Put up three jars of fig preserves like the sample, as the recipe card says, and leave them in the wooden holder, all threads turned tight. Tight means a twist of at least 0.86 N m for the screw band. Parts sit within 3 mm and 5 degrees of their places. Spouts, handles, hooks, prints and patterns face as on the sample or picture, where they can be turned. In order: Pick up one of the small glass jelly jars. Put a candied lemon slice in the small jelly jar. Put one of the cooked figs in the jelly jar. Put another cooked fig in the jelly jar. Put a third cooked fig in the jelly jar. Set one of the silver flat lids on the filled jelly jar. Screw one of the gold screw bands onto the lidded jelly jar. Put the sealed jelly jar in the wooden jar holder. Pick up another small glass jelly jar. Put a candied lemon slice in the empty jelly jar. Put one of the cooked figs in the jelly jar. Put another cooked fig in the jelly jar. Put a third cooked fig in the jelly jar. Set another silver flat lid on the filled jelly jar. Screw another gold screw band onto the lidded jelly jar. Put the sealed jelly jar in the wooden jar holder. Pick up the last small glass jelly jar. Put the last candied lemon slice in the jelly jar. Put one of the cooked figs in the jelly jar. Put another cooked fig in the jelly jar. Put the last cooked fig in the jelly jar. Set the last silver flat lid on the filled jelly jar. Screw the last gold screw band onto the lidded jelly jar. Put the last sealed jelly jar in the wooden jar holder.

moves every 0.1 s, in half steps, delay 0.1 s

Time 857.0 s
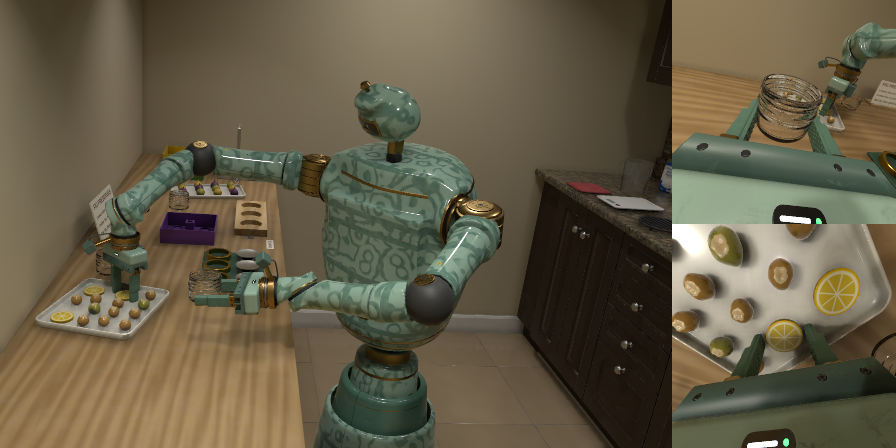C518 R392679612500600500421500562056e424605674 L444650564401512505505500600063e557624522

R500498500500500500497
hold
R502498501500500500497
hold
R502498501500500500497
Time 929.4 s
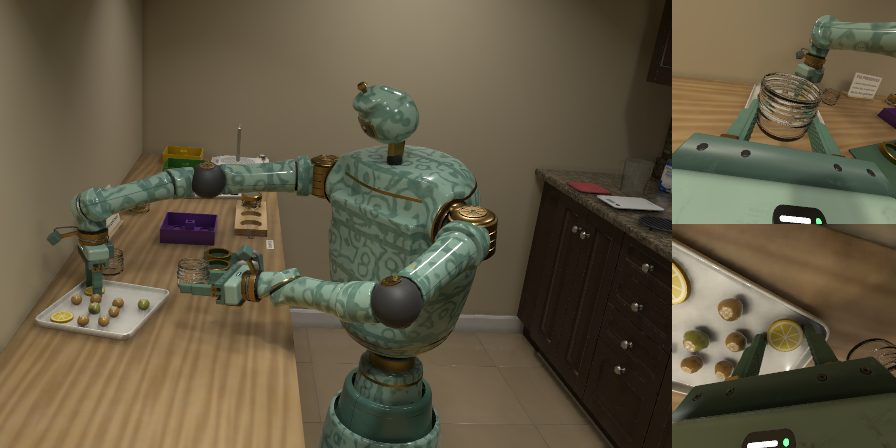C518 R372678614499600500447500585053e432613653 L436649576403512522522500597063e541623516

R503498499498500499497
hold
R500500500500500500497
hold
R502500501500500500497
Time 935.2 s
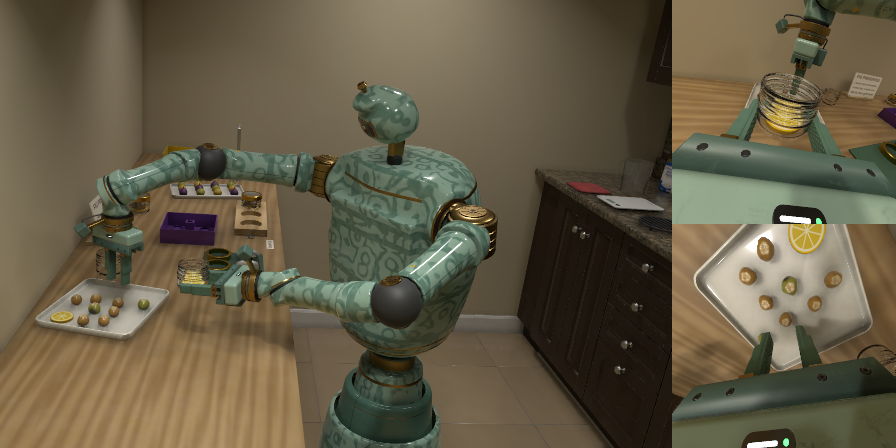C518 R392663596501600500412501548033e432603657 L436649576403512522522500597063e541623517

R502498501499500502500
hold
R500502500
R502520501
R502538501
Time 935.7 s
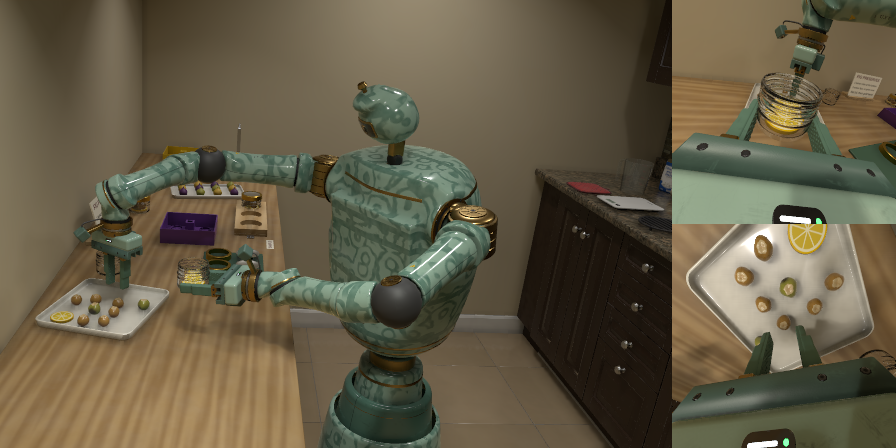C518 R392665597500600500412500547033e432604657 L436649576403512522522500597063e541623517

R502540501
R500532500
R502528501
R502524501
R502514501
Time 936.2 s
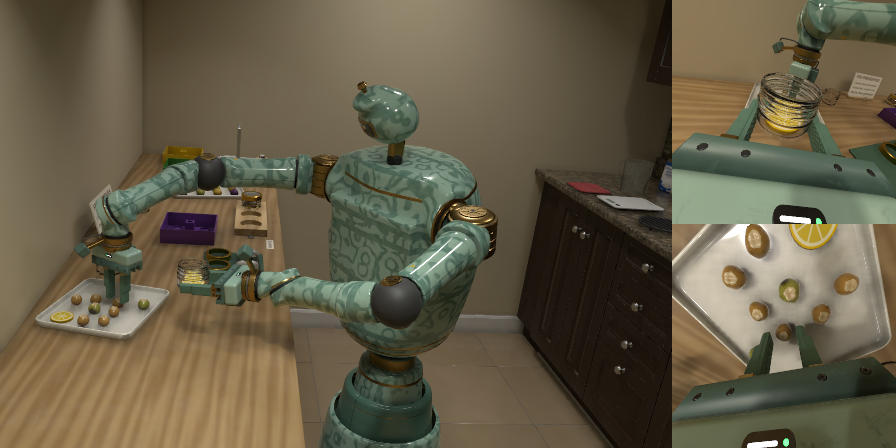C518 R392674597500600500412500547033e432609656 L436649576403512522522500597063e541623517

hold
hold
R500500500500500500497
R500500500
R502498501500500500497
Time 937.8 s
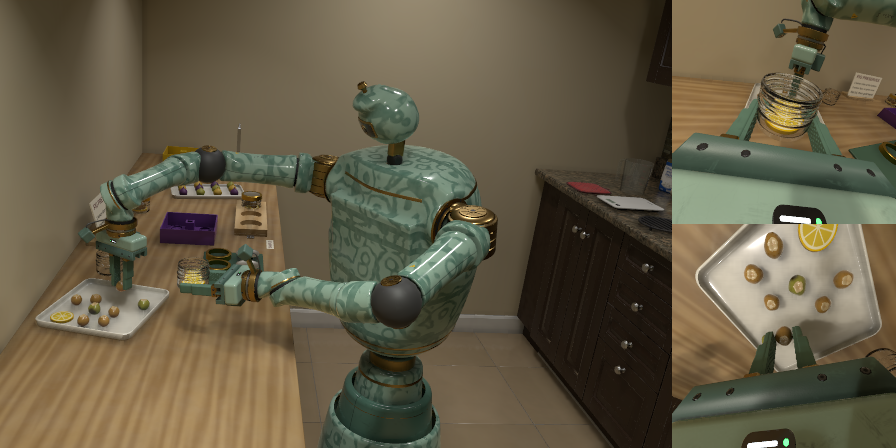C518 R396662594500600499412500547025e432603657 L436649576403512522522500597063e541623517

R562418470
R565418468
R565420466
R568426465
R576442460
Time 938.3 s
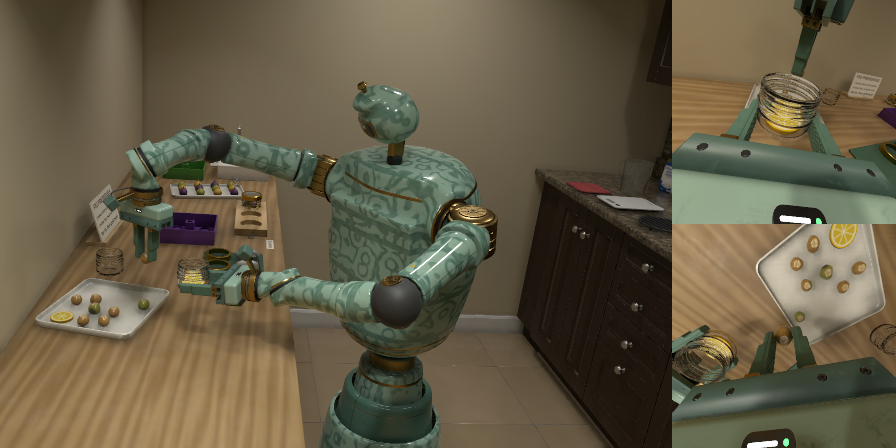C518 R413640586499600499412500547025e434588655 L436649576403512522522500597063e541623517

R586458457
R586480457
R578500460
R552522474
R523536489
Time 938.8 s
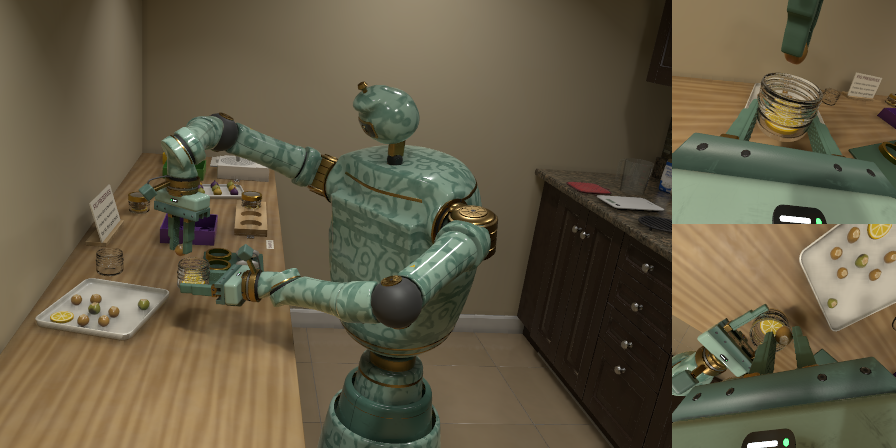C518 R434631575500600500412500547025e440580647 L436649576403512522522500597063e541623517

R505528498
R502510501500500500508
hold
hold
hold
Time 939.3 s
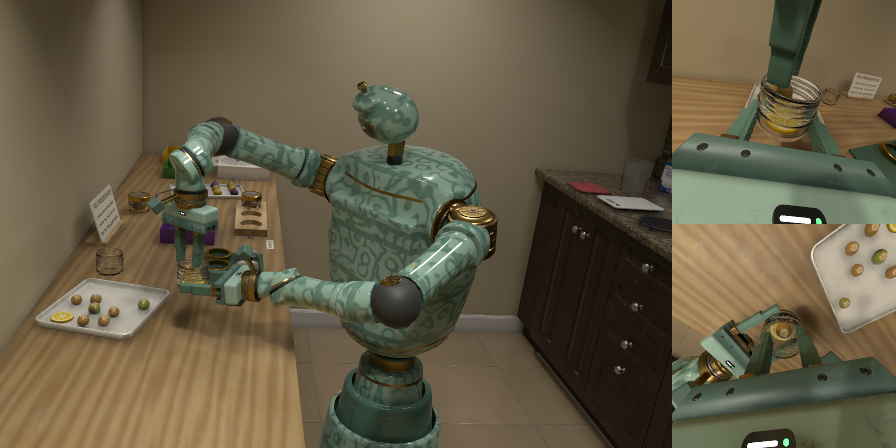C518 R437637573500600500412500547033e439583645 L436649576403512522522500597063e541623517

hold
hold
hold
R477488492500506500500
R451480482500512500500
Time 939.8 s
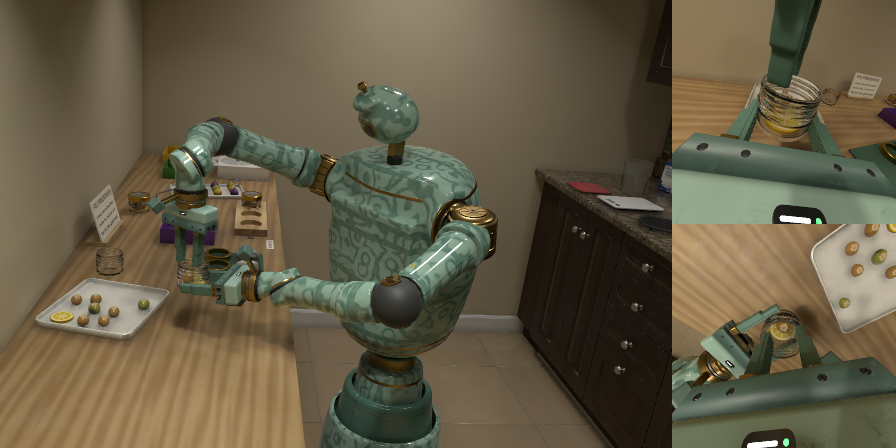C518 R436636573500600500412500548033e439583645 L436649576403512522522500597063e541623517

R433490473500516500500
R420506469500520500500
R421528471499522502500
R427548478499522502500
R432558501499522502500
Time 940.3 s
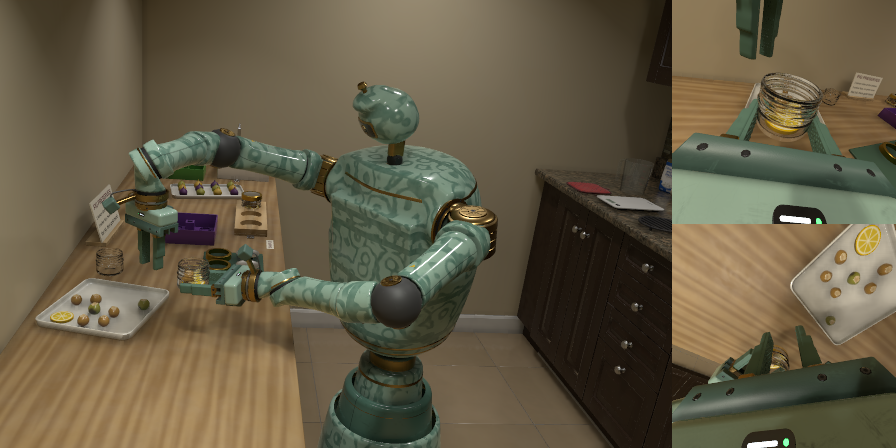C518 R417638566500600500422500562033e443587634 L436649576403512522522500597063e541623517

R435558525499522502500
R438554548499524502500
R444550560499524502500
R451548563499522502500e471514551
R456552563499520502500e473516550
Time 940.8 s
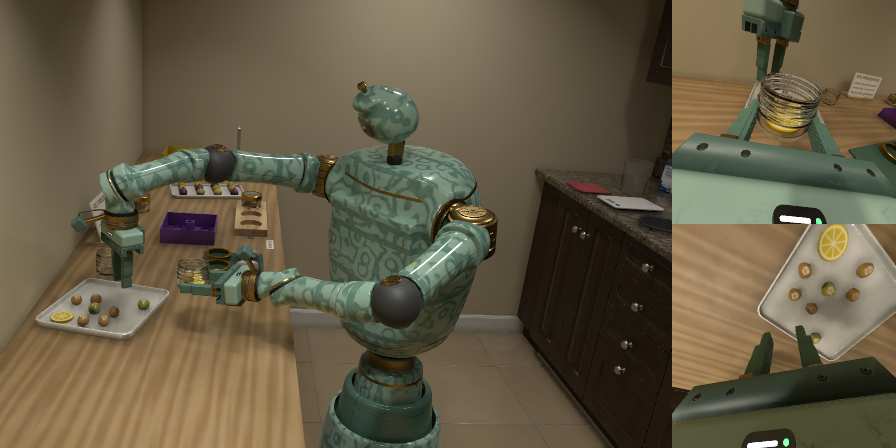C518 R400654576500600500437500578033e440597635 L436649576403512522522500597063e541623517

R464550551500518500500e483520536
R474546537500514500500
R487526519500508500500
R498506506
hold
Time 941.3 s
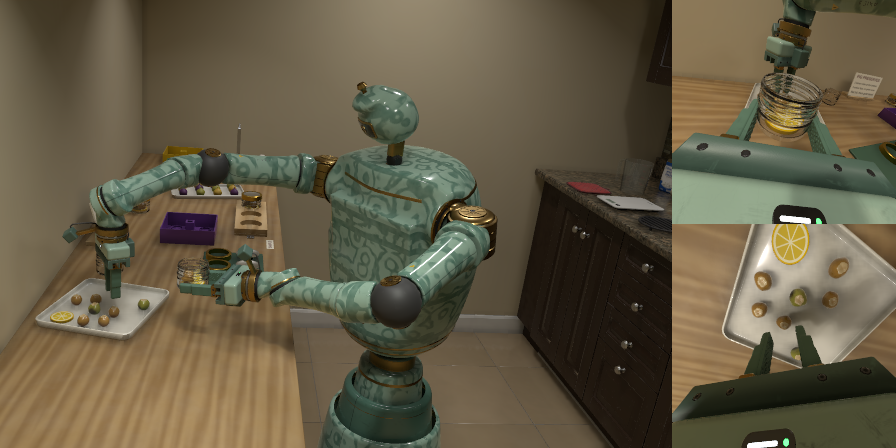C518 R393664586500600500447500585033e435602643 L436649576403512522522500597063e541623516

hold
R499520502
R499540502
R499542502
R500532500
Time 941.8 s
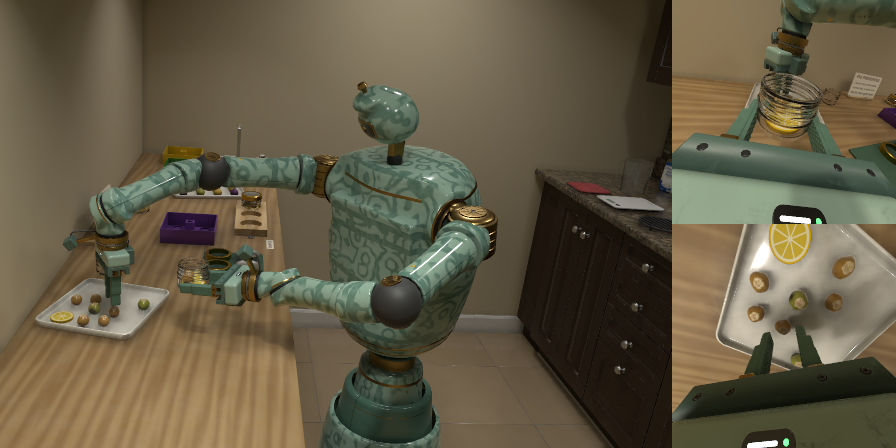C518 R392670586500600500447500585033e435605643 L436649576403512522522500597063e541623516

R502528501
R502524501
R502514501
hold
hold
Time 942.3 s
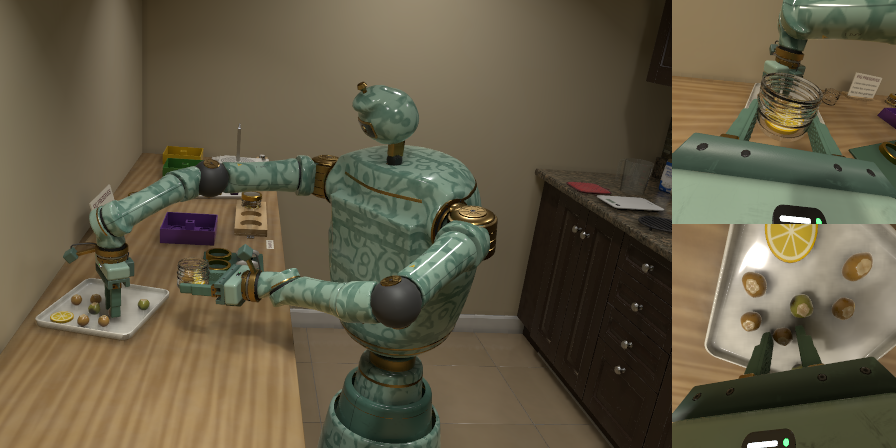C518 R392676586500600500447500585033e436609642 L436649576403512522522500597063e541623516

R502498501499500502497
R500498500499500502496
hold
R502498501500500500497
hold
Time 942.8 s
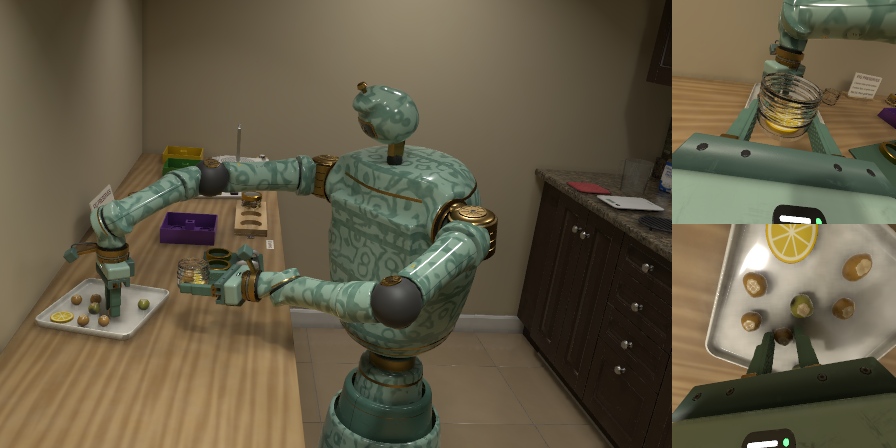C518 R392676586499600500447500585026e435609643 L436649576403512522522500597063e541623516

R501498503500500500497
hold
hold
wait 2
R502472501
R505444498
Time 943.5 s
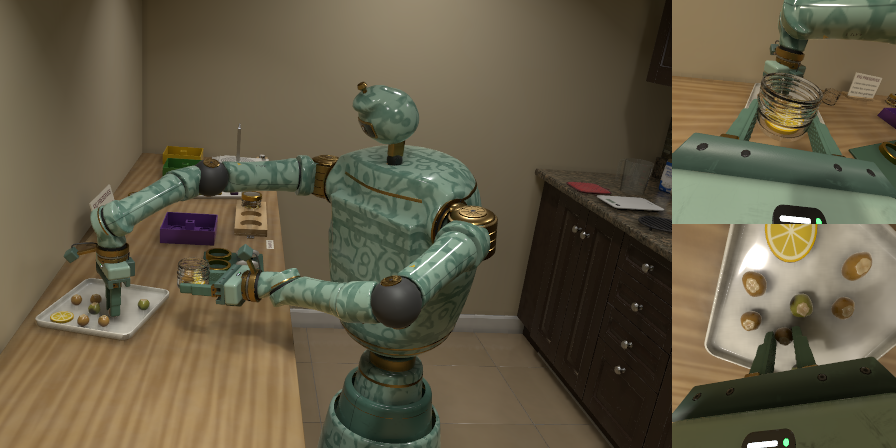C518 R393676586500600500447500585024e435609643 L436649576403512522522500597063e541623516

R523426496
R541420492e499442521
R555418488
R567418486
R571418486
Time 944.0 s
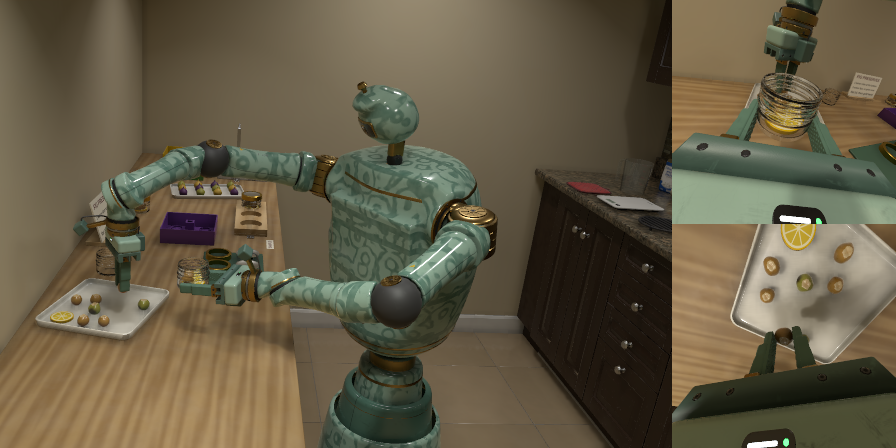C518 R400657584499600500447500585024e435596648 L436649576403512522522500597063e541623517

R571418486
R572422484
R576426483
R586440480
R596458477
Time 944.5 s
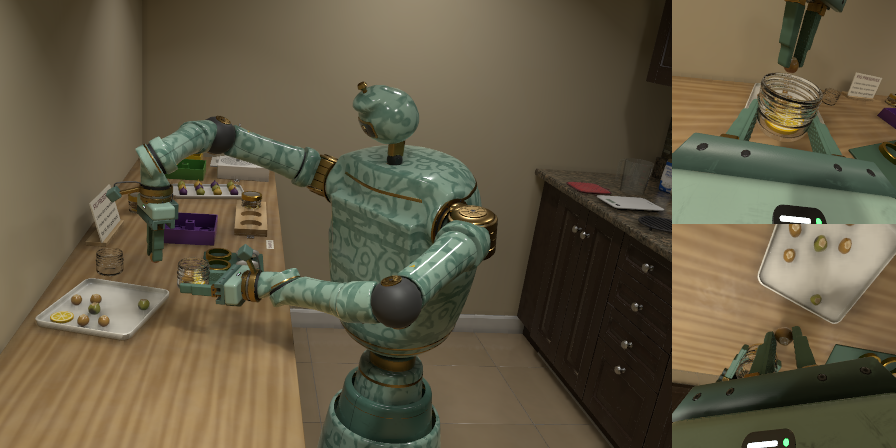C518 R419636580499600500447500585024e438582650 L436649576403512522522500597063e541623517

R597480478
R590500480
R558522487
R527536495e499506496
R506528500
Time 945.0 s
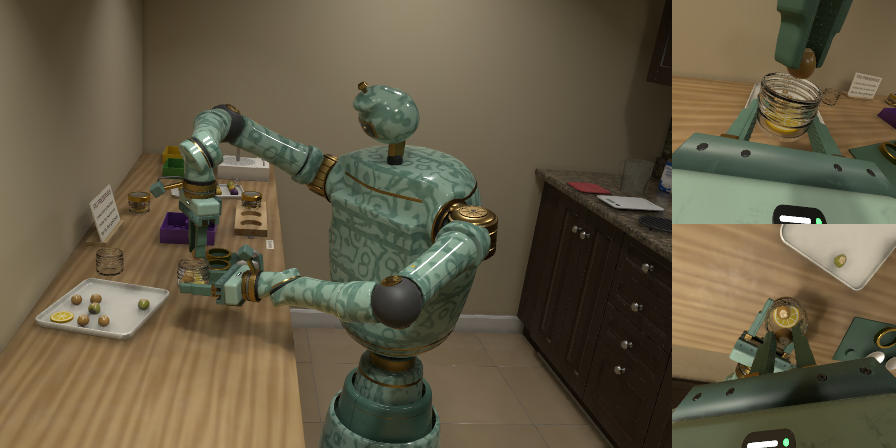C518 R442633575499600500447499585024e442575646 L436649576403512522522500597063e541623517

R502510501498500499509
hold
hold
hold
hold
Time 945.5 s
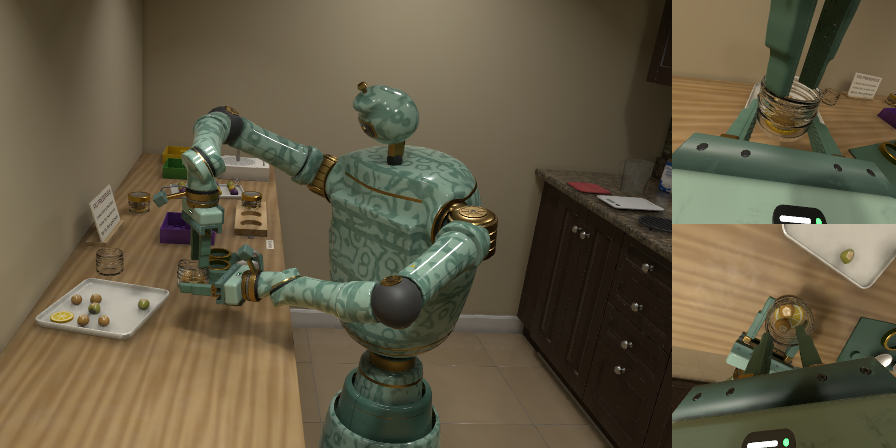C518 R443637574499600499447500585033e442576647 L436649576403512522522500597063e541623516

hold
R480488486
R453480470499500502500
R435488457499500504500
R425504449496500505500
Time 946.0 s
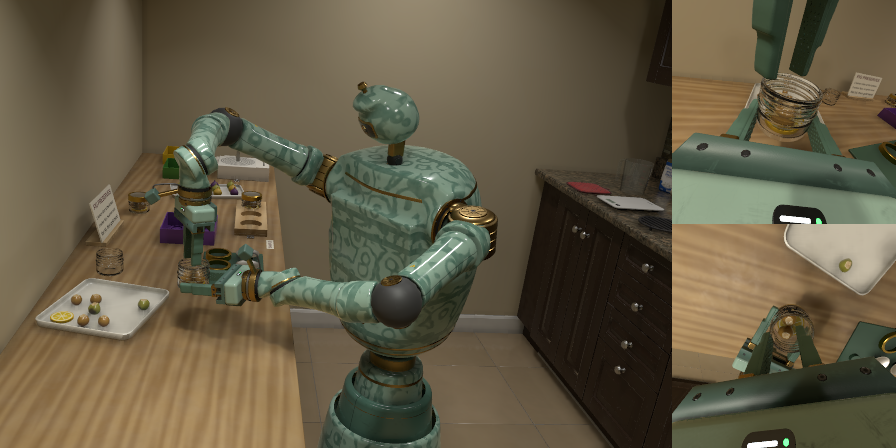C518 R437635571499600499447500585033e442577643 L436649576403512522522500597063e541623516

R424528451495500507500
R428548459495500507500
R428558482497500508500
R426558509497500509500
R424554532495500509500 L501498503
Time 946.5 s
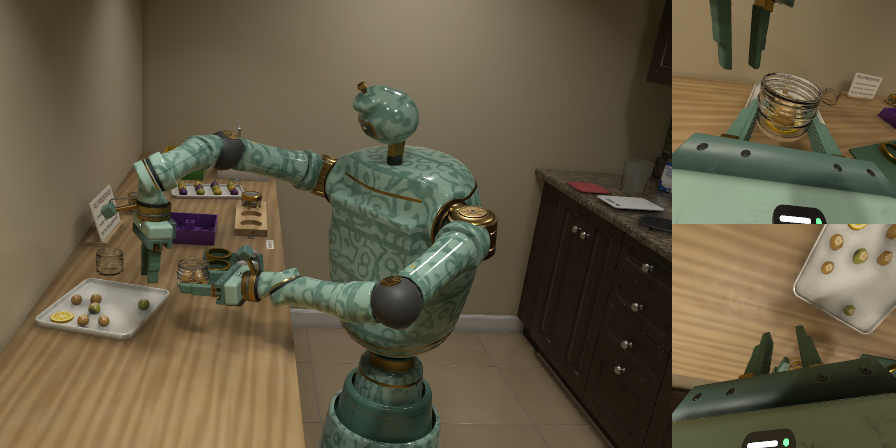C518 R417643560495600497448500585033e445589630 L436649576403512522522500597063e541623516

R424548545495500507500
R428548550495498507500
R435552549495500507500e476524538
R447552540498500506500
R462546529499500504500
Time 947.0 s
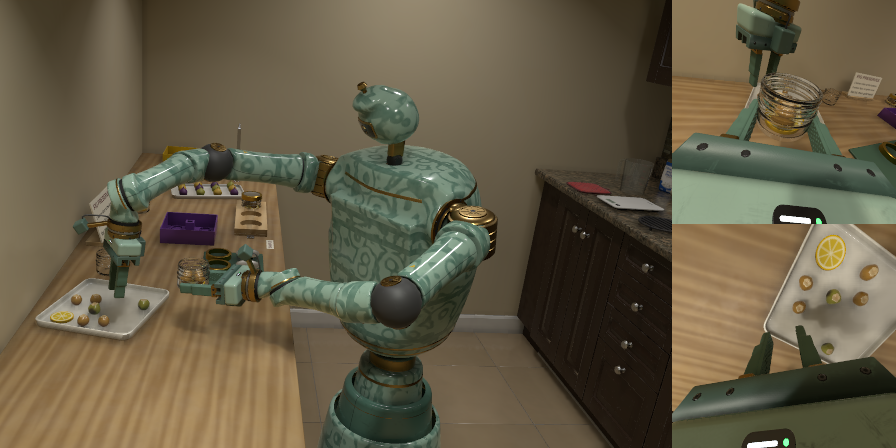C518 R397658571489599493447500585033e438598639 L436649576403512522522500597063e541623517

R479526516
R494508504499500502500
R502498501
hold
hold
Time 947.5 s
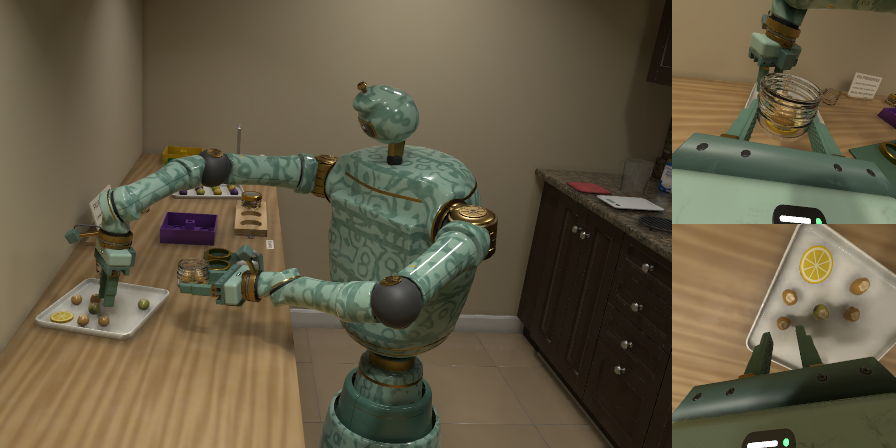C518 R392665575487599492447500585033e437602641 L436649576403512522522500597063e541623517

R498518499
R495538496
R495542496
R497532497
R498528499
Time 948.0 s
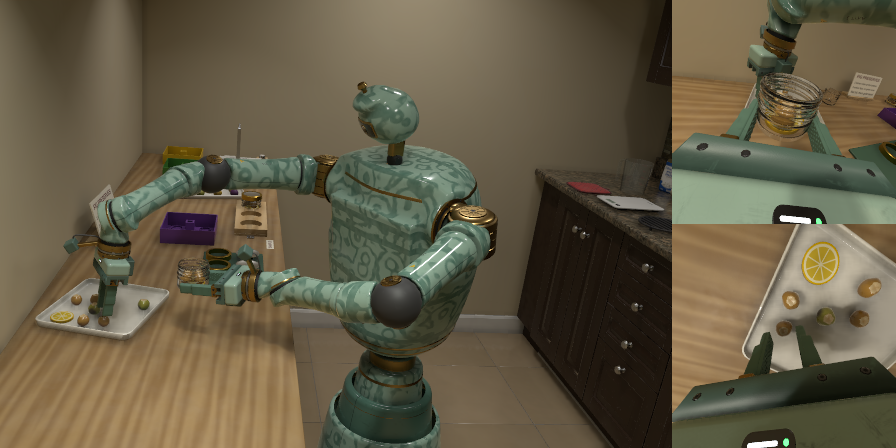C518 R391671575487599492447500585033e437606639 L436649576403512522522500597063e541623517

R498524499
R498514499
hold
hold
R502498501500500500497
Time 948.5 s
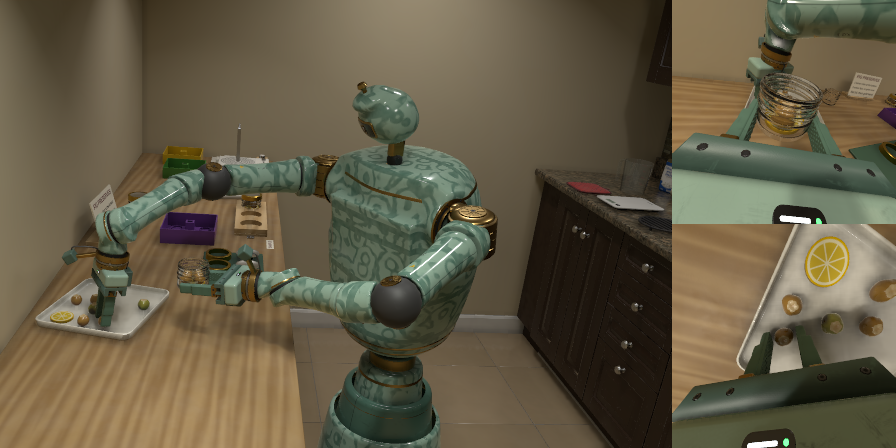C518 R390676574487599492447500585033e438609637 L436649576403512522522500597063e541623517

R502500501500500500496
hold
R502498501500500500497
hold
R500498500500500500497
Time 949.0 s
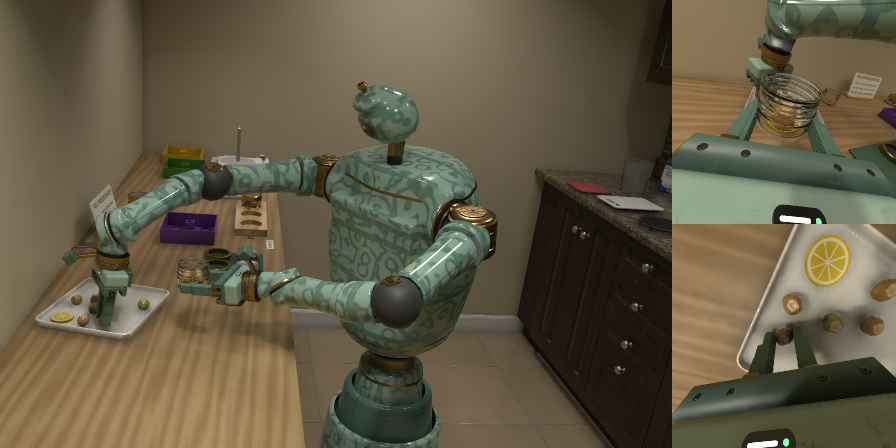C518 R391676574487599492447500585026e438609637 L436649576403512522522500597063e541623517

hold
hold
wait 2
R505472504
R511444506
R526428505e491448531
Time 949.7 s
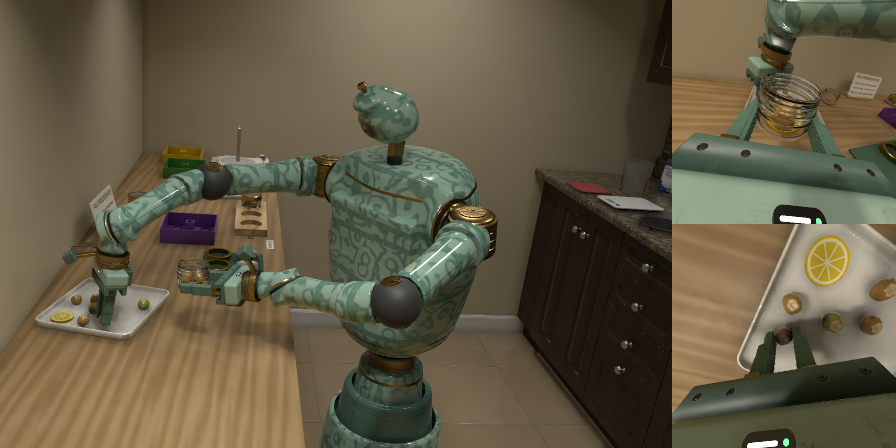C518 R391674574487599492447500585024e437608638 L436649576403512522522500597063e541623517

R540424506e492440533
R553418507e496436535
R560416505
R564414506
R564418506
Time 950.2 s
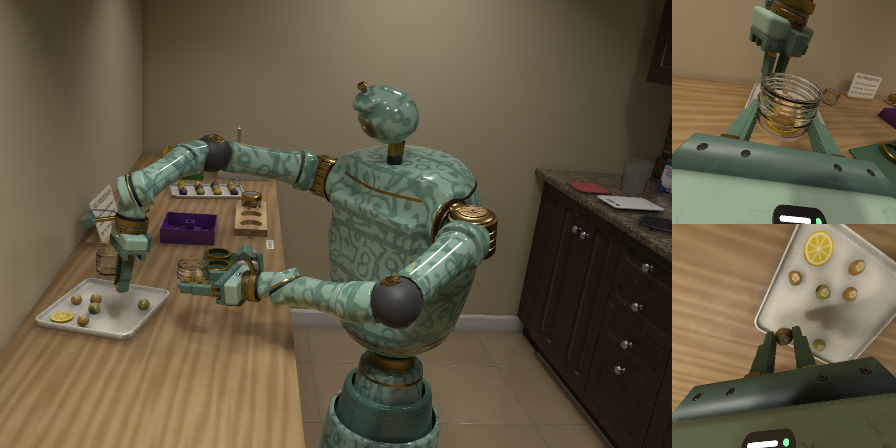C518 R402653576487599492447500585024e436592647 L436649576403512522522500597063e541623517

R566418505
R570424506
R580438508
R591456508
R593480506
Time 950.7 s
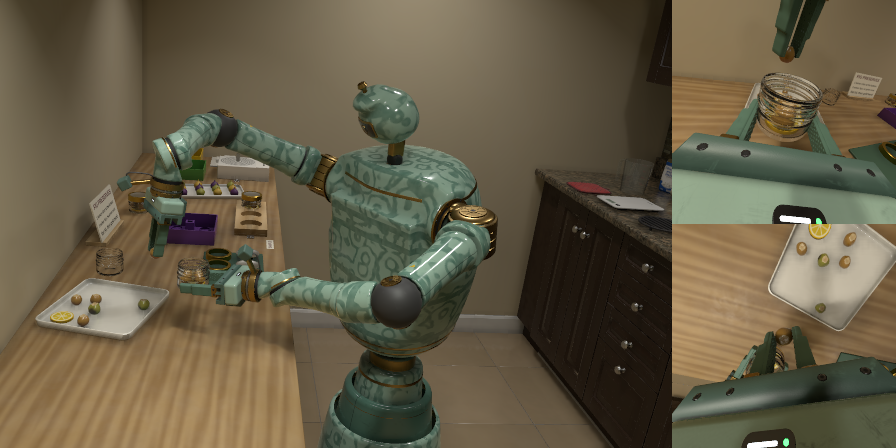C518 R421633577487599492447500585024e439578653 L436649576403512522522500597063e541623517

R587500506500500500500e514470507
R557522506
R525536503
R506528500
R502510501499500497509
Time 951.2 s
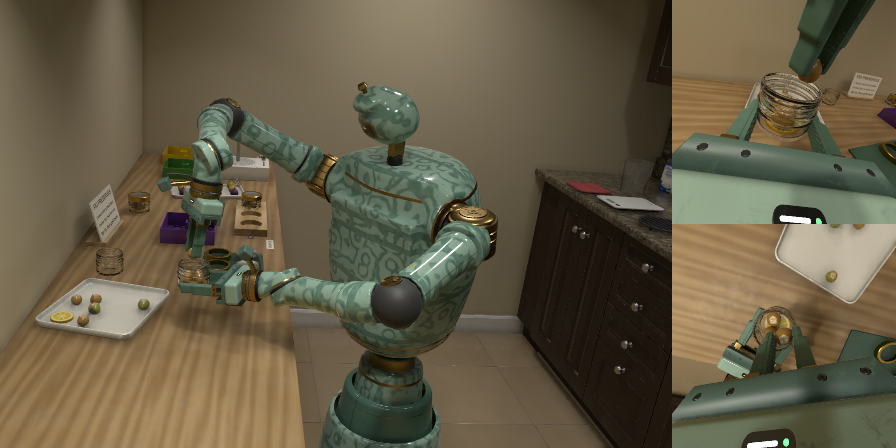C518 R438635579486599492447500585024e441573655 L436649576403512522522500597063e541623516

hold
R502498501500500500500
hold
hold
hold
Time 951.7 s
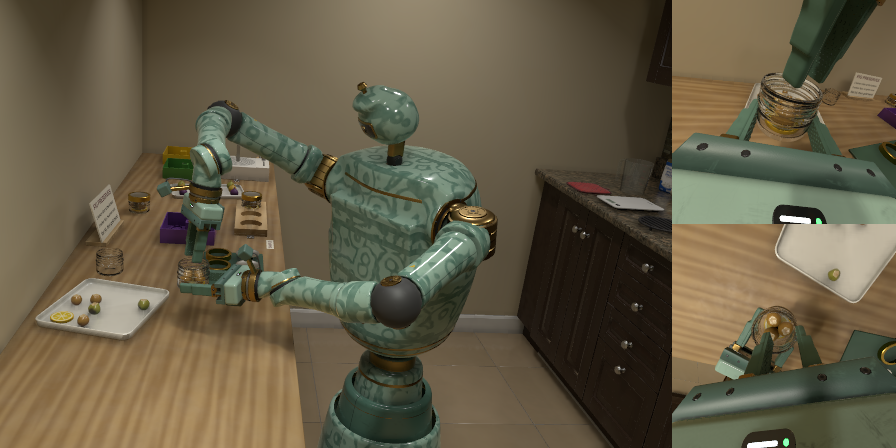C518 R438636579487599492447500585033e440574655 L436649576403512522522500597063e541623516

R502490501
R502482501
R502484501
hold
hold
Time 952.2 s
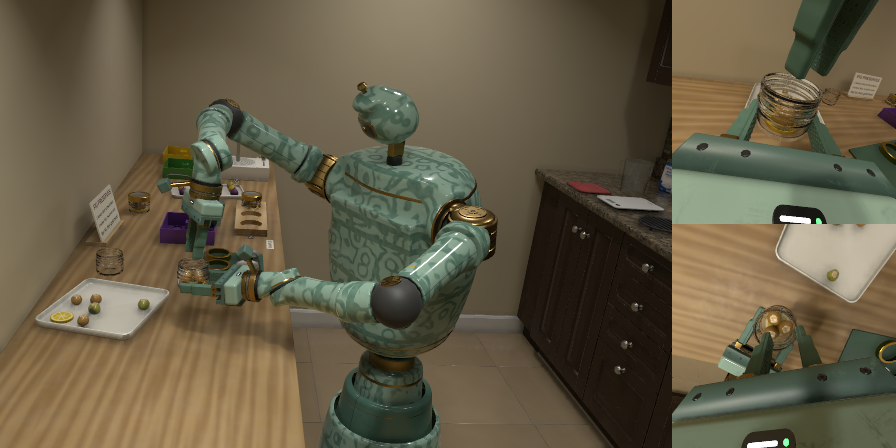C518 R438634579487599492447500585033e441573655 L436649576403512522522500597063e541623516

hold
B500501497
B502505488
B504510474
B506516461
B507520450
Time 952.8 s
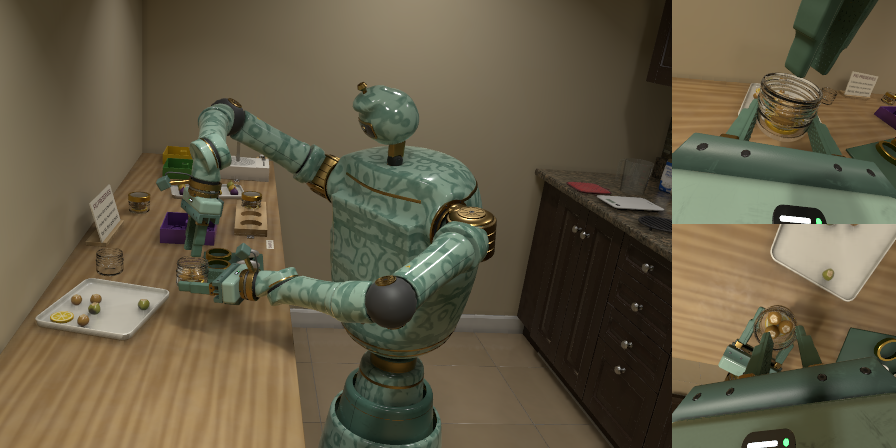C518 R437634581487599492451500587033e442572657 L435649579404512526526500597063e537623515

B509524440
B510527432
B511528428
B512529426
B512529426
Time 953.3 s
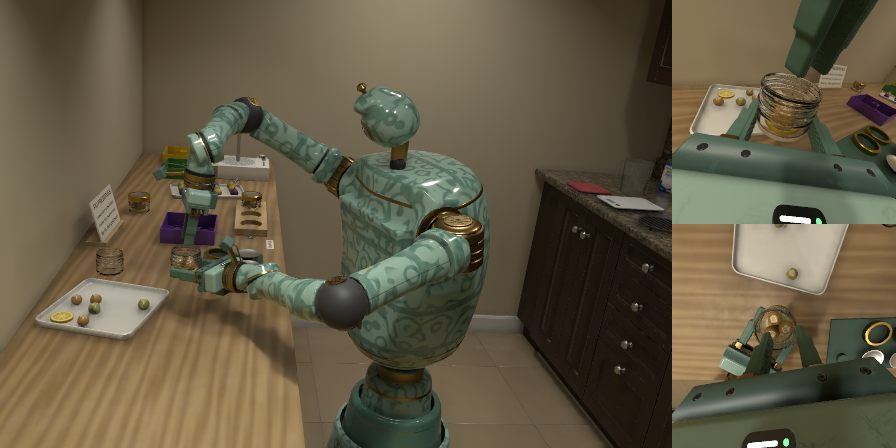C518 R431634598485599496472500596033e454573671 L428649596413512547548500588063e513623511

B511528429
B510525435
B508523442
B507519452
B505515463
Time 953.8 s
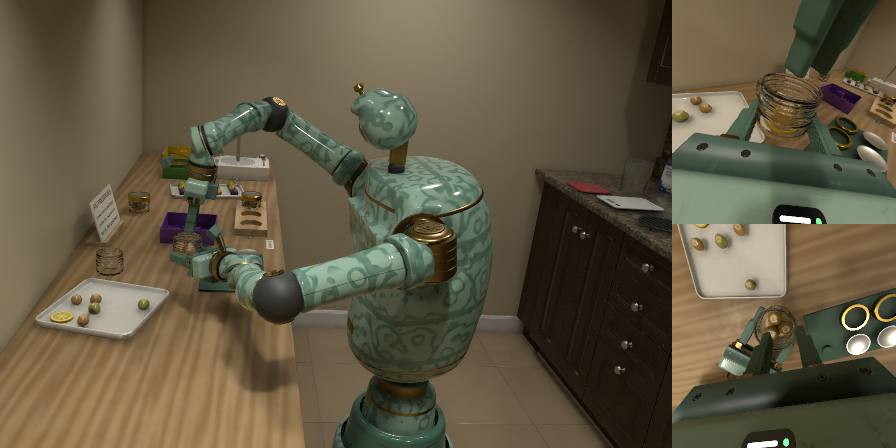C518 R429634618485599499498500600033e470573683 L426649617428512568569500573063e486623513

B503509477
B501504489
hold
hold
hold
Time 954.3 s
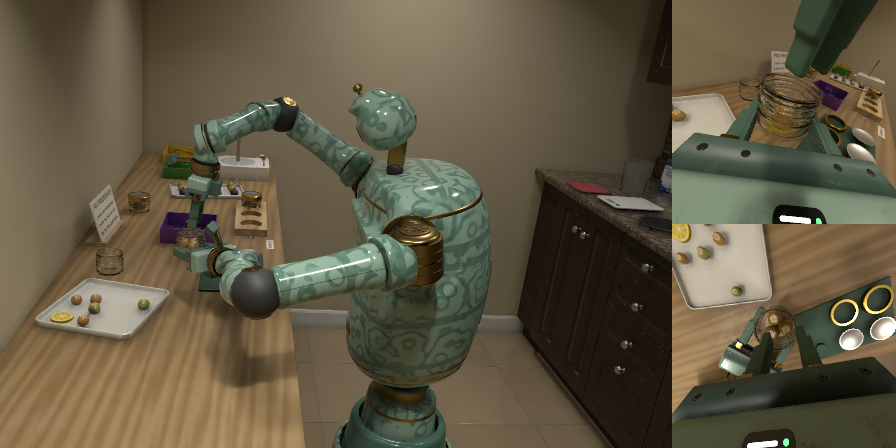C518 R430634625485599501506500600033e476573685 L427649624433512574574500567063e478623515

R522498527499506498540
R544498559499514496500
R558502578498518494500
R561508583500520492500
R563518583500522492500
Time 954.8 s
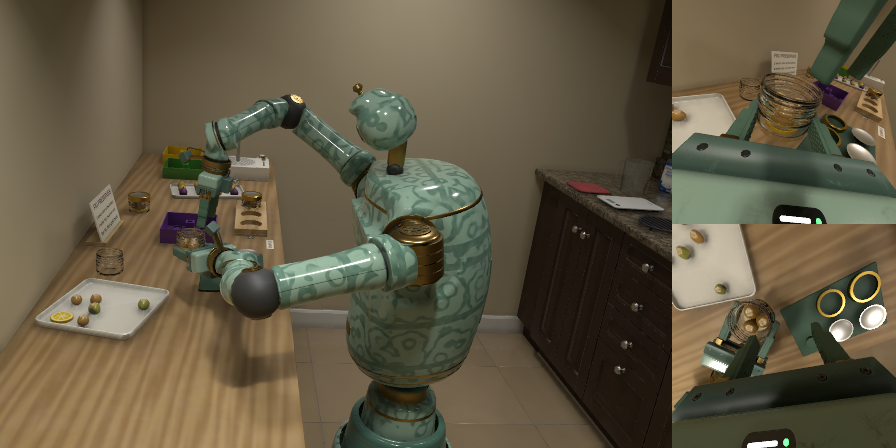C518 R437634635487599501514501599073e481572696 L427649624433512574574500567063e479623515

R563530581500522492500
R560542579499522490500
R555550574497520490500
R547566562498520492500
R540578549498522492500e525562547
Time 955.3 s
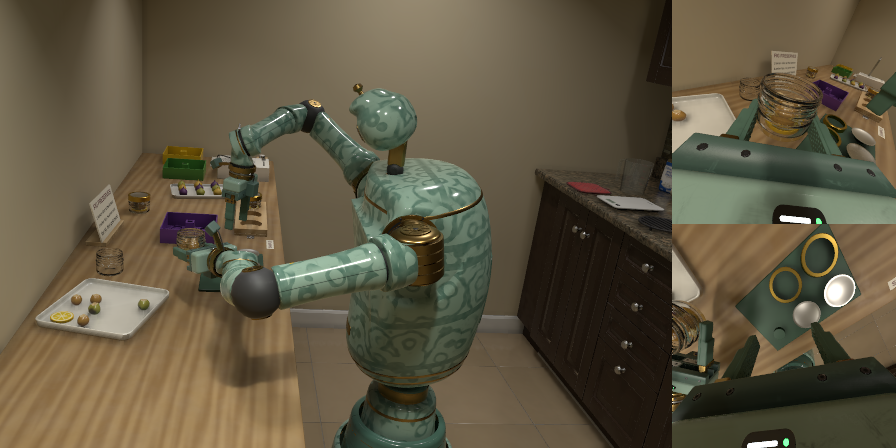C518 R453643656495600501533501594073e494578716 L427649623433512574574500567063e479623515

R530576534498520492500e513560532
R518566522498514494500e508548523
R509538512501508498500e500528508
R505510503
hold
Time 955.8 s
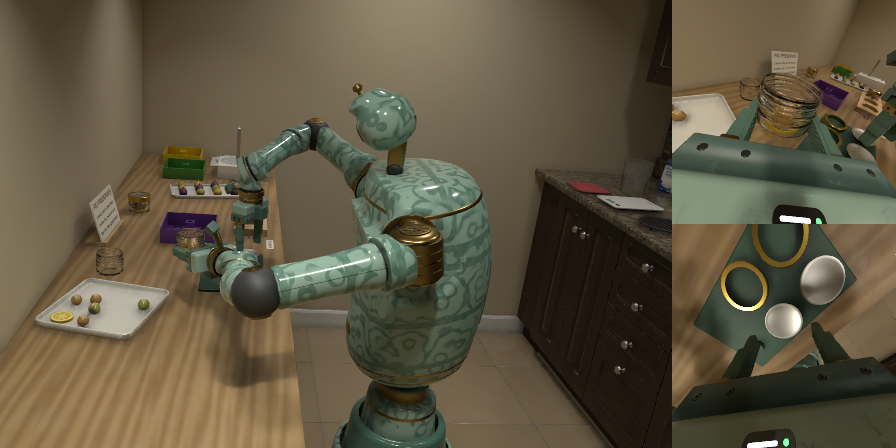C518 R460661665500600500547500588073e498591724 L427649624433512574574500567063e479623515

hold
R500520500
R502540499
R501548498498498501500
R501544498
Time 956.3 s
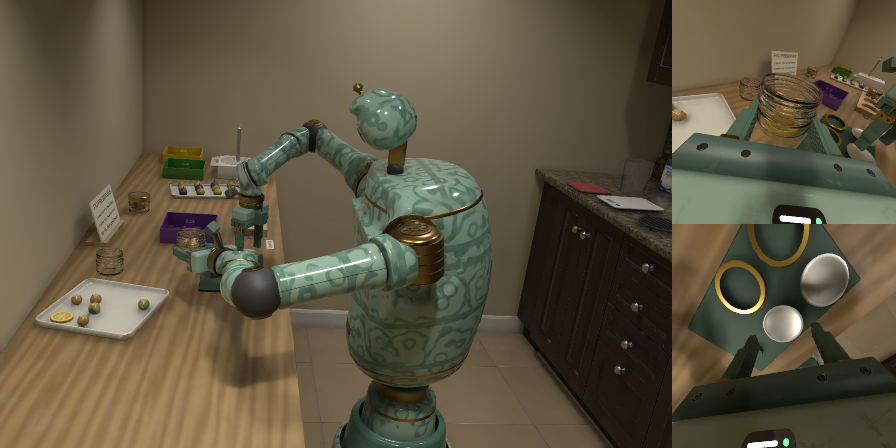C518 R460666665500600500548500588073e497593724 L427649623433512574574500567063e479623515

R502536499
R502526499
hold
R502502499
hold
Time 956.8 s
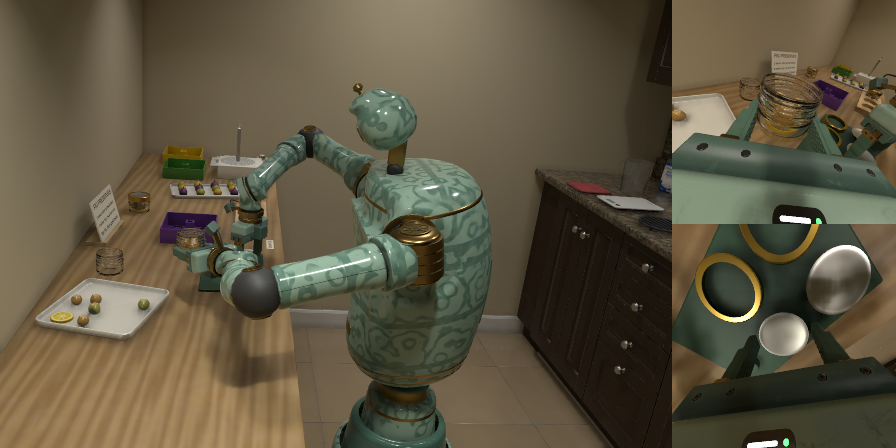C518 R460674664500600500547500588073e495597723 L427649624433512574574500567063e479623515

R502500499500500500497
hold
R500498500500500500497
hold
R500498500500500500497
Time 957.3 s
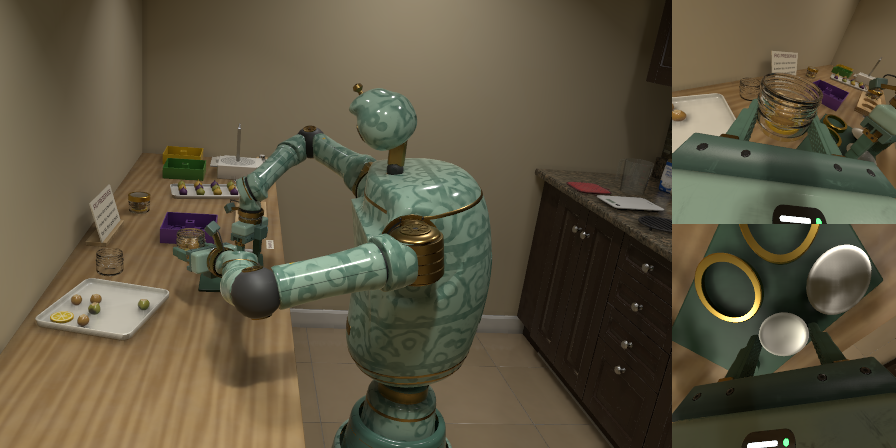C518 R460674664500600500547500588067e495597723 L427649624433512574574500567063e479623515

hold
hold
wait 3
R496468493
R489438482
R478422464
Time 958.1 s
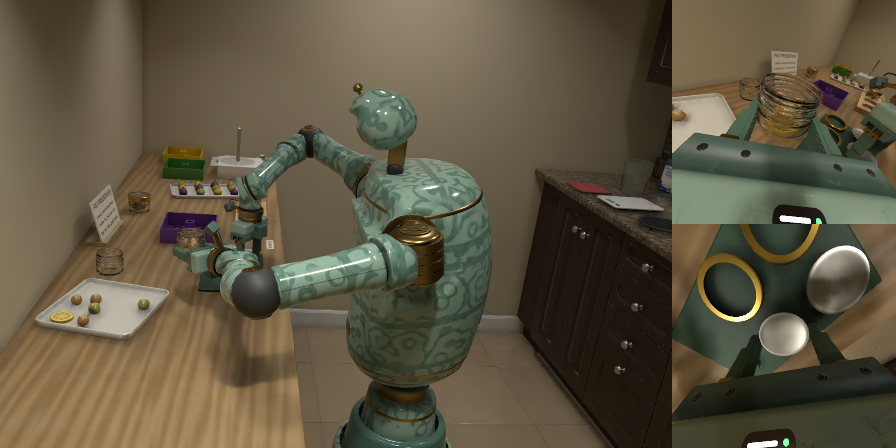C518 R460672664500600500547500588066e495596723 L427649624433512574574500567063e479623515

R466418451
R460416444
R460414444
R462416444
R462418442
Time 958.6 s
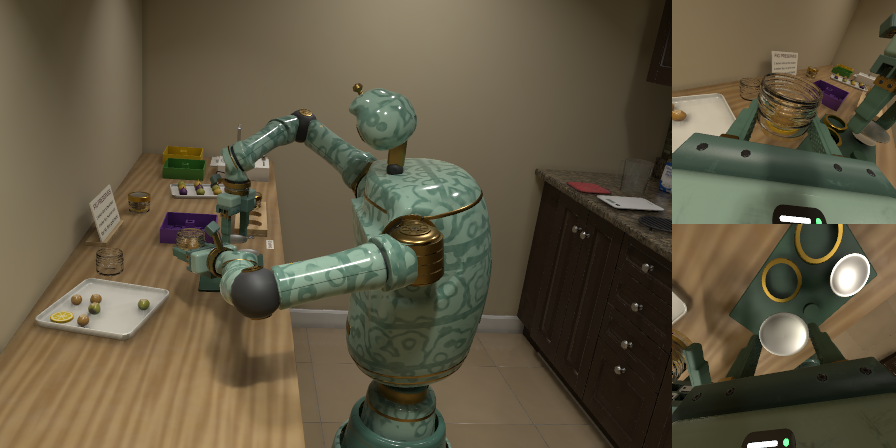C518 R451650652500600500547500588066e488583712 L427649623433512574574500567063e479623515

R457422439
R454428436
R449448426
R444468420
R448486427
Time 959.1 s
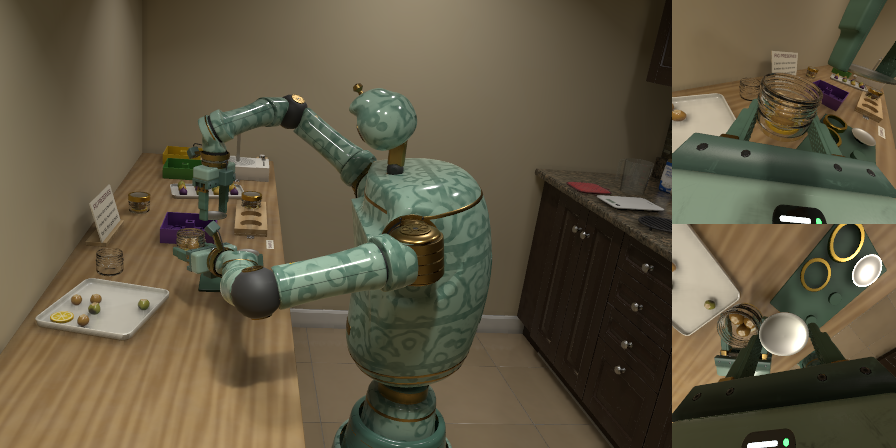C518 R438630634501600500547500588066e480571693 L427649624433512574574500567063e479623515

R457496439
R476500465
hold
hold
hold
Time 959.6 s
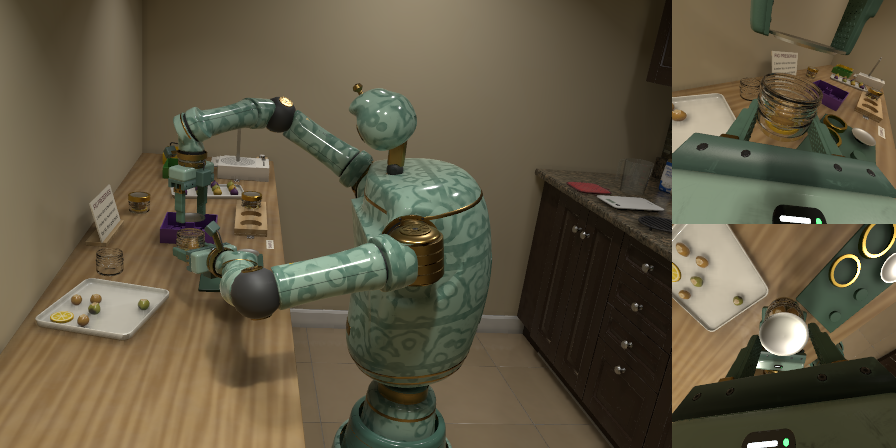C518 R429628621501600500547500588066e474572677 L427649623433512574574500567063e479623515

hold
hold
R501524502
R501548502501502502500
R501548502
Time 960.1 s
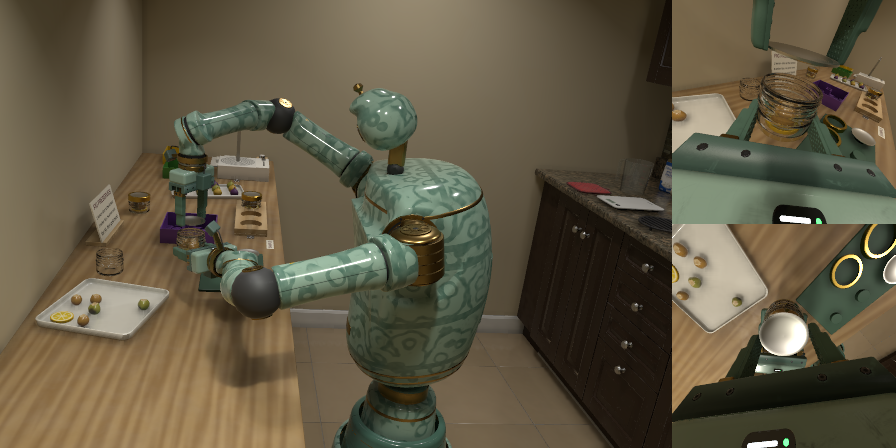C518 R429632621500600500547500588066e473573678 L427649623433512574574500567063e479623515

R502532499500500500500
R502516499
R502504499500500500508
hold
hold
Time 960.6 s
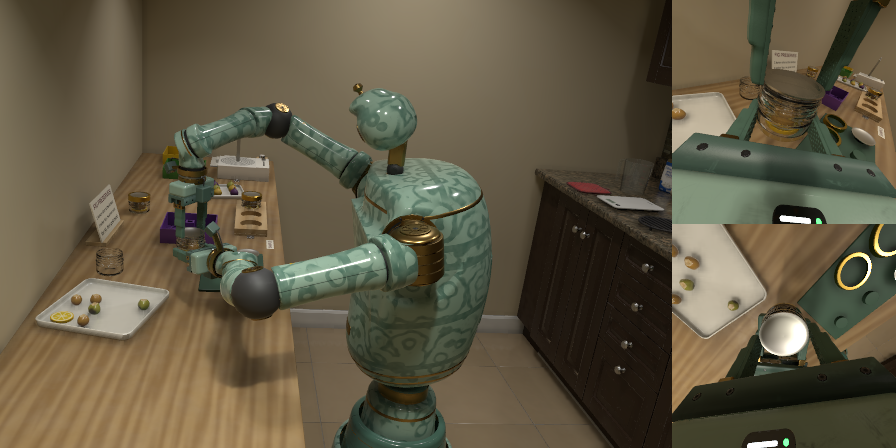C518 R429638622500600500548500588074e472576679 L427649623433512574574500567063e479624515

hold
hold
hold
R504484507500492500506
R507472517500484500500
R509476525500474500500
